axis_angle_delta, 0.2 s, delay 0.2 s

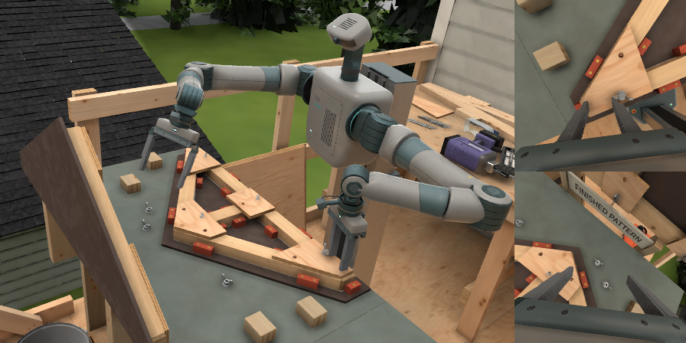R 728 57 162, 39 17 -91, 67 -73 15, 128. L 333 489 72, 0 -1 -100, -5 -100 1, 54. Base. Camera 1085 1395 977, -40 -77 -49, -91 41 9

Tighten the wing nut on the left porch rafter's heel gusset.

right position: 0.1 0.0 0.0
left position: 3.8 -2.2 -0.1; rotation: 0.87 -0.44 0.21 0.4; gripper: 5.4
base: 0.0 0.0 0.0
